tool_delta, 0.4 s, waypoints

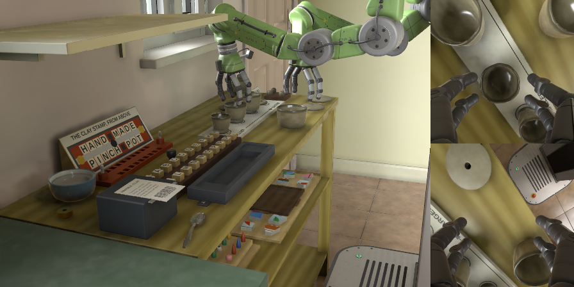R 283 370 1659, 0 100 1, 52 0 -85, 102, tips 18 -60 147, 18 58 147, -18 58 147, -18 -58 147. L 54 361 1576, 13 99 8, 52 0 -86, 73, tips 19 44 146, 18 -44 146, -18 -44 146, -18 44 146. Base. Camera 453, -1 31 95, 100 3 0

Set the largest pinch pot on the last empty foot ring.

R403567491500499500506t500499499i500504499m500503499r500497499 L464605494500490501501t500500500i500500500m500500500r500501500 B500500500
